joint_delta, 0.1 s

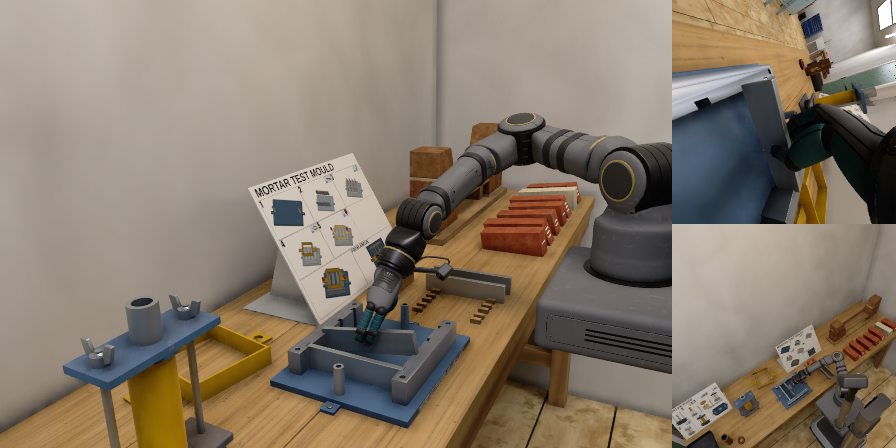R joints 39 81 74 117 -92 26 -24, 420 265 61, 33 11 -94, -12 99 7, 4, tips 14 33 101, 19 50 103, 5 50 102. Torso joints 579. Base. Camera 18 1013 508, 50 -82 -29, -86 -51 -4

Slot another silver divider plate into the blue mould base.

R492507476496471484515496t502517492i499491496m500493496 B500500500
